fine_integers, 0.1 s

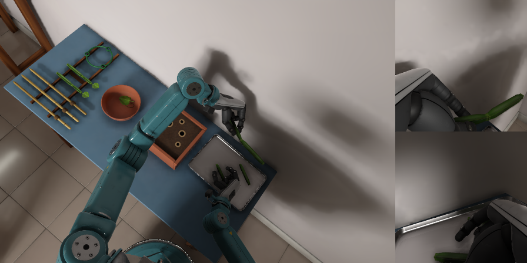R 536 75 20, 49 64 -59, 80 -61 0, 25, tips 16 19 124, 19 73 125, 7 44 68. L 593 123 286, -31 -60 -73, -89 45 1, 0, tips 16 -34 124, 16 -53 126, 7 -45 63. Base. Camera 202 134 1100, 36 10 -93, 57 -81 13
53618,7468,1954,-22341,-11062,-11331,2461,1622,1888,12398,1870,7257,12490,664,4440,6796,59271,12313,28595,12855,-20896,4950,0,1567,-3442,12393,1638,-5283,12576,666,-4478,6283,0,0,0

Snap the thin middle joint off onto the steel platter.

53628,7448,1980,-22343,-11061,-11327,2757,1522,1788,12398,1547,7558,12487,664,4340,7296,59272,12315,28604,12854,-20895,4953,0,1800,-4932,11895,1938,-3828,11892,664,-4479,6357,-1,3,0
